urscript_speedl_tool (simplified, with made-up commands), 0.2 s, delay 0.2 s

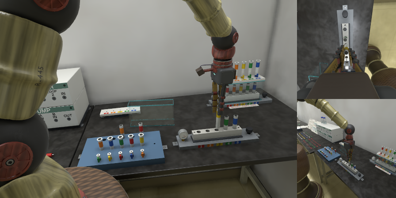R 246 399 700, 0 100 2, 7 2 -100, 14. Base. Camera 1352, -4 43 90, 100 9 0

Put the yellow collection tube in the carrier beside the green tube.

speedl(in_tool([-0.006, -0.008, 0.009, -0.05, -0.01, 0.00]), a=5)
rq_move(242)
set_base([0.000, 0.000, 0.00])
